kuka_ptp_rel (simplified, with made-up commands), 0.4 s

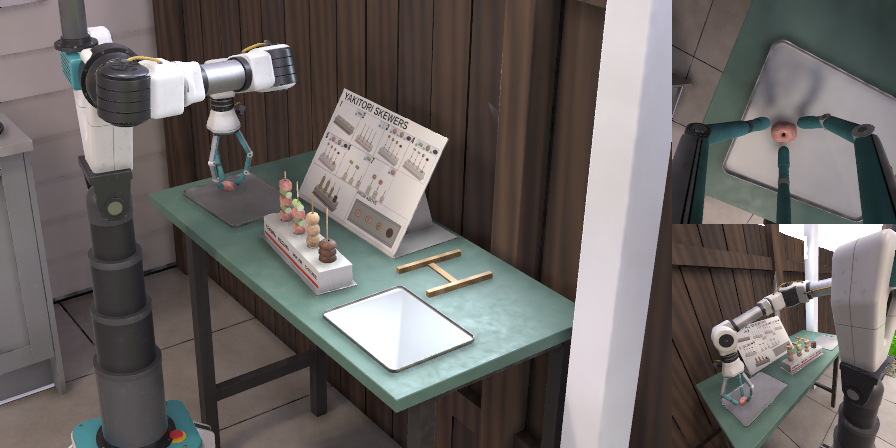R joints 85 -18 -110 69 -88 71 -12, 362 281 30, 0 0 -100, 15 -99 0, 40, tips 0 -26 199, 23 13 199, -23 13 200. Torso joints 468. Base. Camera -357 -2137 1156, 35 82 -45, 92 -40 -1

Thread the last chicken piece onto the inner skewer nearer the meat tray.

PTP_REL {A1 -0.53, A2 -0.07, A3 -0.43, A4 -0.35, A5 -0.28, A6 -0.40, A7 -0.11}
GRIP(39.0)
SET_thumb({thumb_x 0.0, thumb_y 1.0, thumb_z 0.0})
SET_middle({middle_x 1.5, middle_y -0.5, middle_z 0.0})
